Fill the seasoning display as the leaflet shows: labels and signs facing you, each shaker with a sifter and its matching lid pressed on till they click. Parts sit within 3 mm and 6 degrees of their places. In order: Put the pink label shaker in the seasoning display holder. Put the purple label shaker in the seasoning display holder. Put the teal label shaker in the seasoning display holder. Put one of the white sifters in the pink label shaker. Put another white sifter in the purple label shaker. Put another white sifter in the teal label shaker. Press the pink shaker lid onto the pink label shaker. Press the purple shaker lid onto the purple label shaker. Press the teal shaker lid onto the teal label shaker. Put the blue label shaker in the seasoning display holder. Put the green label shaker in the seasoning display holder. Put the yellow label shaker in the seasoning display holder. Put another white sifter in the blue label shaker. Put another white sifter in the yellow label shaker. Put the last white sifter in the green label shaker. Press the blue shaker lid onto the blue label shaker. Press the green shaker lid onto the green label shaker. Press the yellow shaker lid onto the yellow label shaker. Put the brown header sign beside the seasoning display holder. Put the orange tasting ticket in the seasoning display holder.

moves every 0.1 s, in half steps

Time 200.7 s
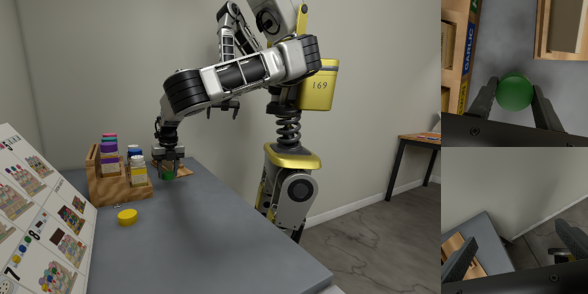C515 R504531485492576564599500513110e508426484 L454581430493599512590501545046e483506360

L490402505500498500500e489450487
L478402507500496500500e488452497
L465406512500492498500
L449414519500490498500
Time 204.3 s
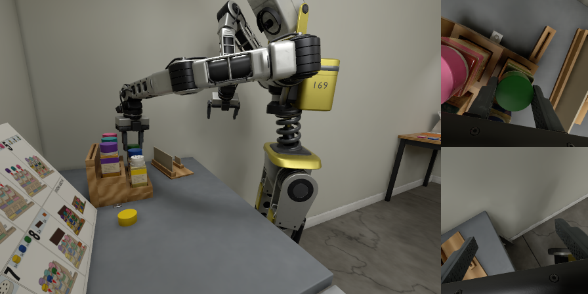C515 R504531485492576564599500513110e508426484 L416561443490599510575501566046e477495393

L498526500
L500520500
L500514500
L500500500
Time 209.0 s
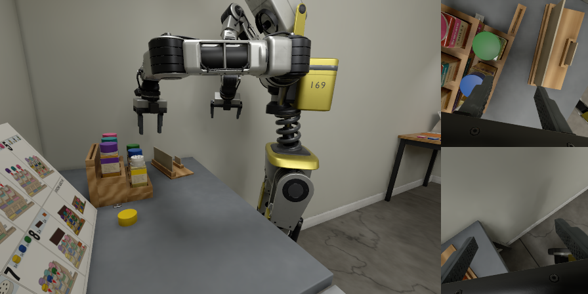C515 R509531491498576565600500504110e514425490 L435544443492599511581500558059e469487374

L500500502 B500500429
B500500426
B500500426
B500500430
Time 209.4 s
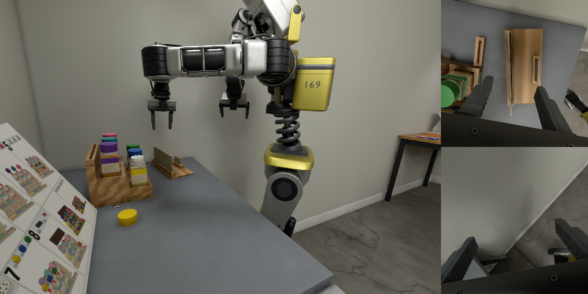C515 R523531503513576563598500480110e526425500 L440544474495599513593500538059e458487396

B500500437
B500500446
B500500458
L498498498 B500500472
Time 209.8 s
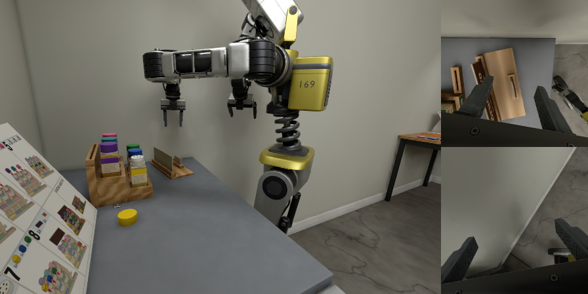C515 R534531509523576560593500464110e537425506 L447544494497599513598500522059e453487415

B500500487
R498502498 L498502496
hold
R498500500
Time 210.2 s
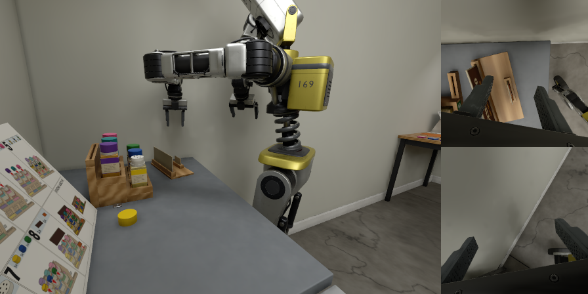C515 R536531509525576560593500462110e538426506 L448544496497599513598500520059e452487417

hold
hold
hold
L498498466500502500507
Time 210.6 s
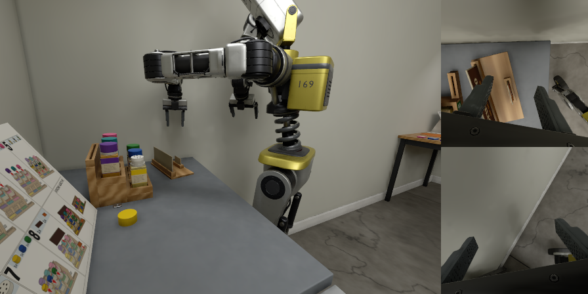C515 R535531509525576560593500462110e538426506 L448544496497599514598500520059e452487417

L496498430498504498500
L494498402496506498500
L493500392496506498500
L493500388496506500500
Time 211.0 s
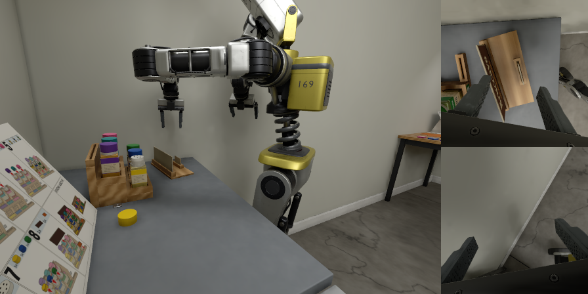C515 R535531509525576560593500462110e538426506 L447544478498599512599500516066e450487399

L495500386496506500500e508488393
L495502386496508498500
L493504386496508498500
L493508386496506498500
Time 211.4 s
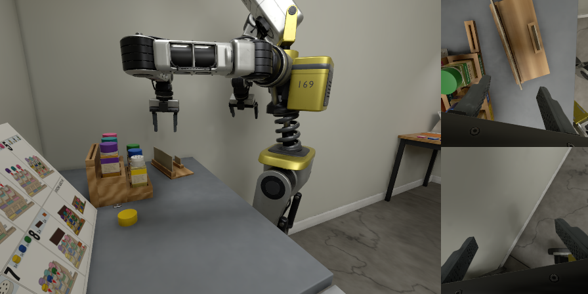C515 R535531509525576560593500462110e538426506 L446544454499600510599500511066e453485377

L493510388496506498500
L493512388494506498500
L493516388494506500500
L493520388496506500500
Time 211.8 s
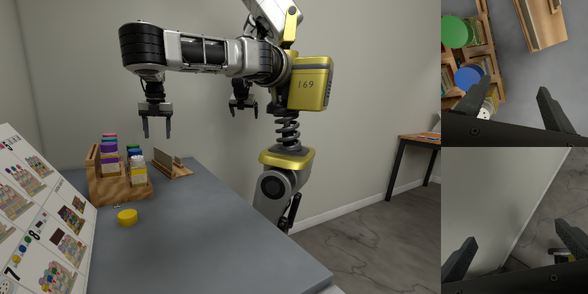C515 R535531509525576560593500462110e538426506 L444547430499600507600500507066e463485356

L495522388496508498500
L493524390496508498500
L493528392496506500500
L493530392496506500500
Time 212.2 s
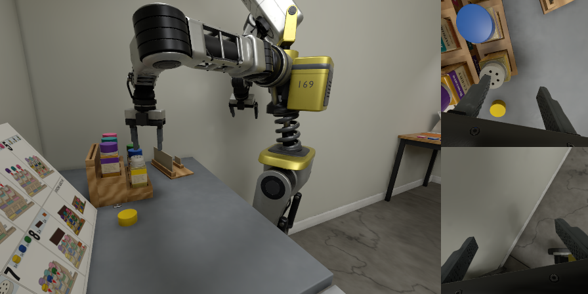C515 R535531509525576560593500462110e538426506 L443552406500600504600500501066e476483341

L493532392496506500500
L493532392496506500500
L493536392496506500500
L494548400496506500500e539494478
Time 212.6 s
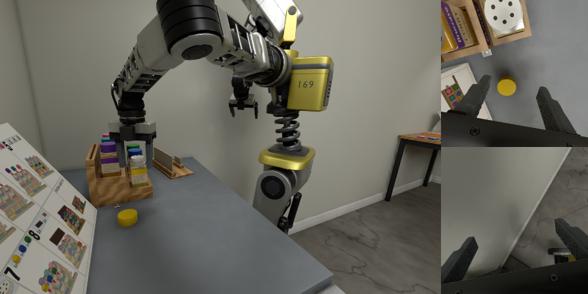C515 R535531509525576560593500462110e538426506 L442559383500600502600500497066e489480333

L495562414496504500500
L495570444
L498570472498502500500
L500546492
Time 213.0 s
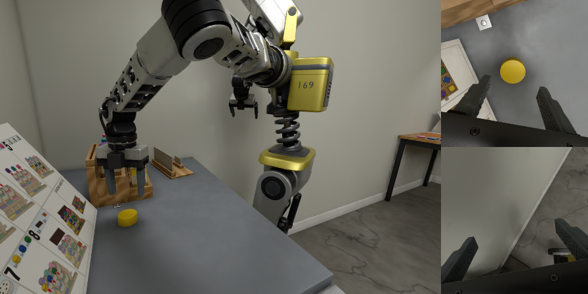C515 R535531509525576560593500462110e539426507 L441572371500600500600500495066e489481333

L500516498
hold
hold
L500500500
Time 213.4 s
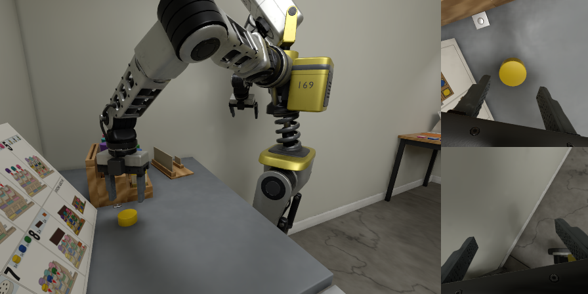C515 R535531509525576560593500462110e539426507 L441576370500600500600500494066e489481333

L500504500
L496528502
L494552502500498502500
L494560502
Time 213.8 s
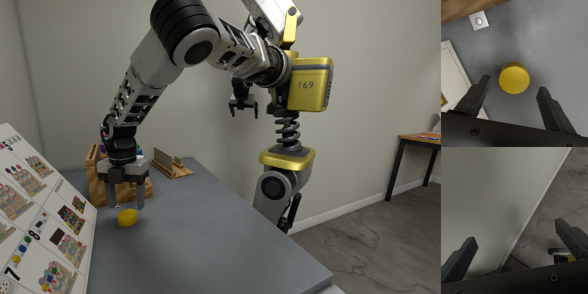C515 R535531509525576560593500462110e539426507 L440583370500600500600500495066e485482335

L498556500
L500542500
L500526498
L498512500
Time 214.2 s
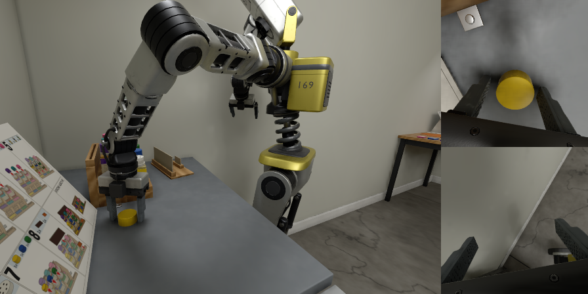C515 R535531509525576560593500462110e539426507 L440591370499600500600501495066e481485338

hold
hold
L502500500500500500460
L502500500500500500460
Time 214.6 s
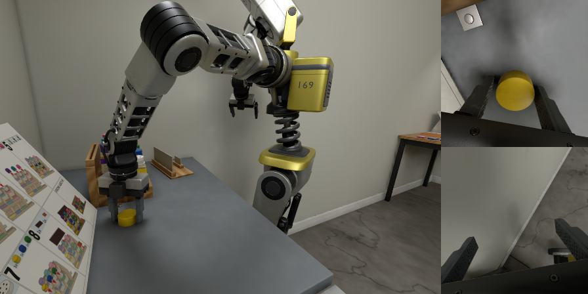C515 R535531509525576560593500462110e539426507 L440591370499600500600501495058e481485338

L500500500500500500460
L500500500500500500490
L500500500500500500490
L500500500500500500490
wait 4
L498466506500500498500
L497432516
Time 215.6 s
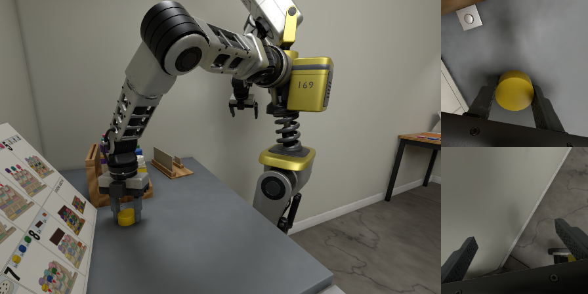C515 R535531509525576560593500462110e539426507 L440589371500600500600500495046e481485337

L494416534
L493416551
L492416561
L492418563
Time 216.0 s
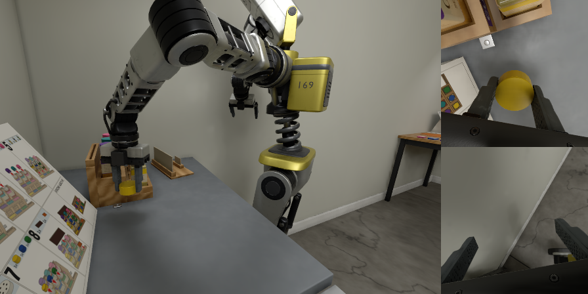C515 R535531509525576560593500462110e539426507 L439573379500600500600500495046e484482335

L490424569500502500500
L489432577
L487444585
L487456587e444504541
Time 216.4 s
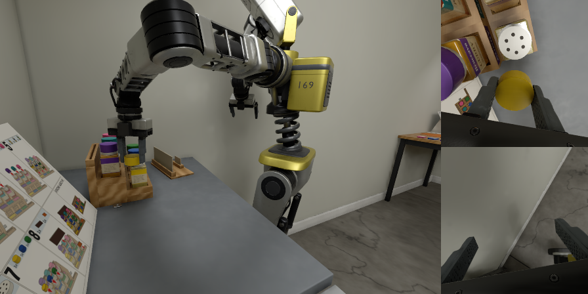C515 R535531509525576560593500462110e539426507 L437557394500600500600500494046e478484340

L489480575e449500543
L491500555
L498508526
L498502508
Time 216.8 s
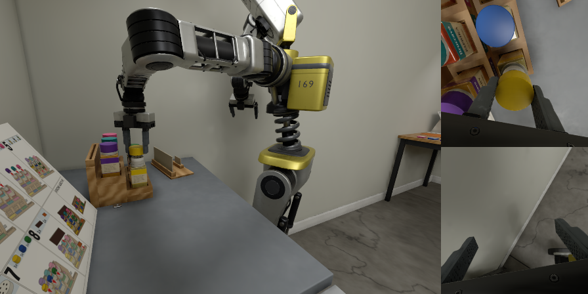C515 R535531509525576560593500462110e538426506 L435554408500600500600500494046e470484347

hold
L500500500
L500502500
L500508498
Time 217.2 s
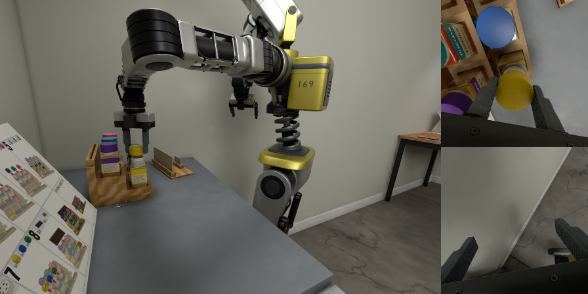C515 R535531509525576560593500462110e538426506 L435554408500600500600500494046e470484347

L500514498
L500522500
L500524500
L500516500
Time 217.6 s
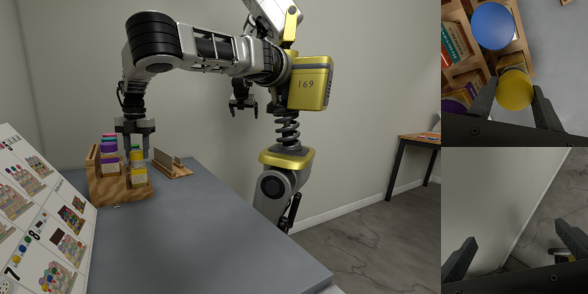C515 R535531509525576560593500462110e538426506 L435559408500600500600500494046e470485348

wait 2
L500500500
hold
L500506500
L500518500
L500528500
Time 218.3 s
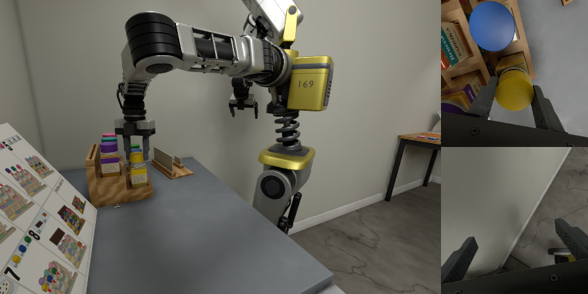C515 R535531509525576560593500462110e538426506 L435560408500600500600500494046e469485348

L500528500
L500526500
L500528500
L500524500
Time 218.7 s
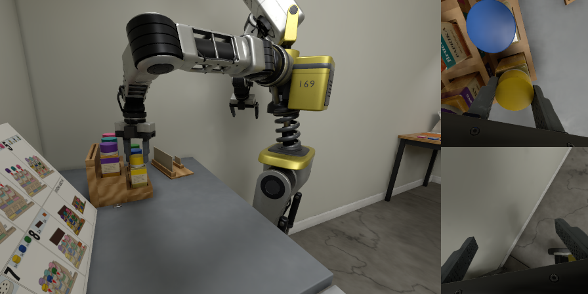C515 R536531509525576560593500462110e538426506 L434562408499600500600501494046e469486349

L502518498
L502508498
L502492500
L500486500
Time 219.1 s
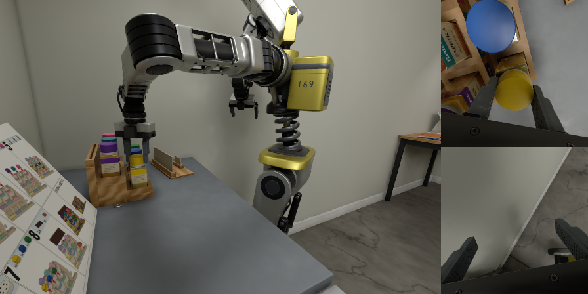C515 R535531509525576560593500462110e538426506 L434562408500600500600500494046e469486348

L500486500
hold
hold
hold
hold
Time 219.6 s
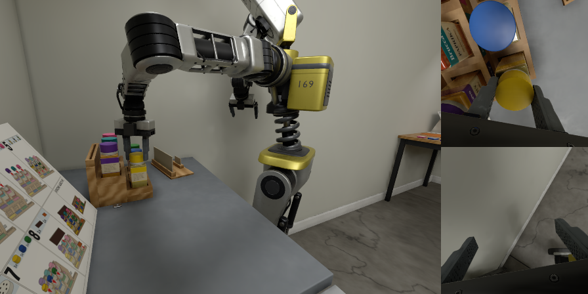C515 R535531509525576560593500462110e538426506 L434560408500600500600500494046e470485348

L500506500
L500514500500500498513
L502512500
hold
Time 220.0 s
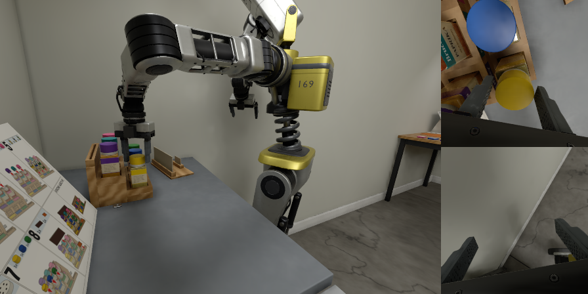C515 R535531509525576560593500462110e538426506 L434562408501600500600499494059e469486348

hold
hold
hold
L498466504
L501436514500496500467
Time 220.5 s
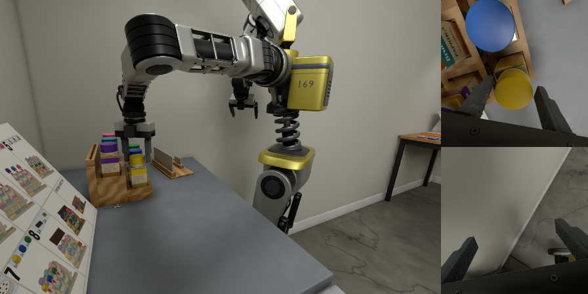C515 R535531509525576560593500462110e538426506 L434559408501600500600499494059e469485348

L505438546500484500500
L507458576500472500500
L508474594500468500500e452498563
L508484596500466500500e452494569
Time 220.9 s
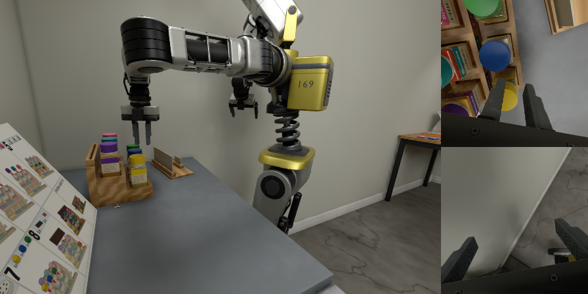C515 R535531509525576560593500462110e538426506 L436549422500600500599500511026e463485356

L510496596500464500500e455500577
L510508598500464500500
L510520598500466500500
L508528598500466500500
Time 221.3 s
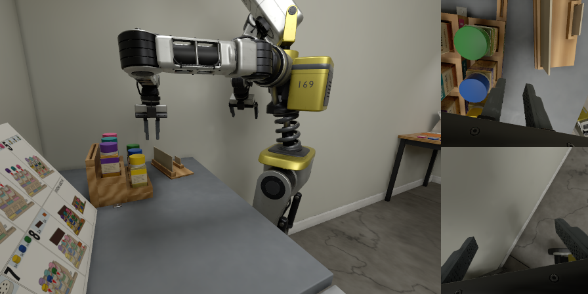C515 R535531509525576560593500462110e538426506 L438550443500600500593500536026e454486373

L510534596500466500500
L510536592502466500500
L509534578502472500500
L506528562500478502500
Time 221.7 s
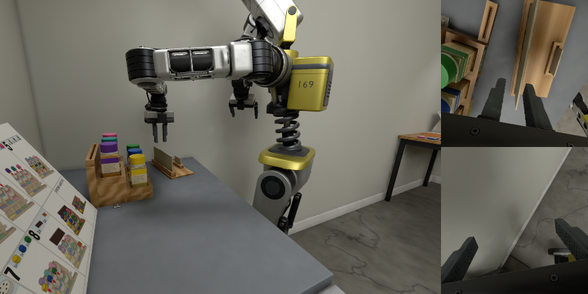C515 R535531509525576560593500462110e538426506 L440558462501600500582499557026e450491391

L502518536500488502500
L501506512
hold
L500498498502500500500
